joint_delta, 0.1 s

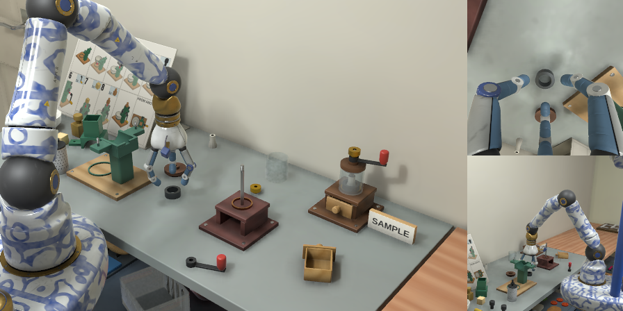R joints -15 28 -36 117 24 42 -117, 449 -105 917, 0 -1 -100, 15 99 -1, 59, tips 0 -37 147, 32 19 147, -32 19 147. Torso joints 538. Base. Camera -769 -728 1708, 82 31 -47, 35 -94 0

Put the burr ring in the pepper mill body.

R508511510503510487492501t500500500i500500500m500500500
